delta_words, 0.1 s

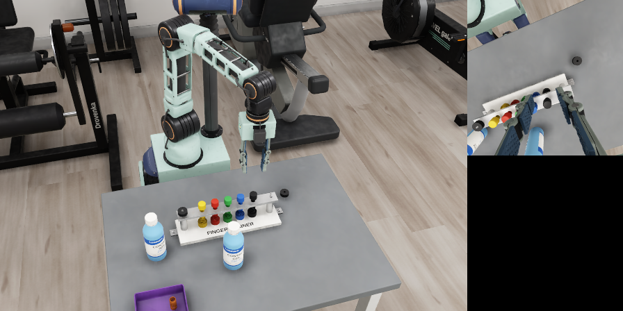R 70 952 1014, -1 100 0, 99 1 16, 45. Base. Camera 2034, 1 67 74, 100 -1 0

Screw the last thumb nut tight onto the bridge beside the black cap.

R right 45 down 16 away 22 ccw 28 tipright 1
